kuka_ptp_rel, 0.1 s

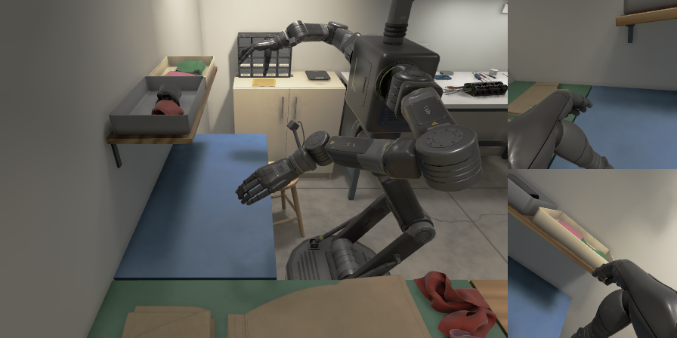R joints 136 89 -123 138 49 -58 60, 424 -317 1172, 43 1 -90, 90 2 43, 96, tips 15 -9 124, 22 104 125, 4 104 125, -12 104 122, -28 103 103. L joints 89 82 -116 134 12 -55 126, 419 304 993, 39 -34 -86, -82 -55 -16, 96, tips 15 10 124, 21 -104 125, 4 -104 125, -13 -104 122, -28 -103 103. Torso joints 369. Base. Camera 430 1033 1538, -1 -84 -55, -100 1 0

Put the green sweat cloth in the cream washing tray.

END
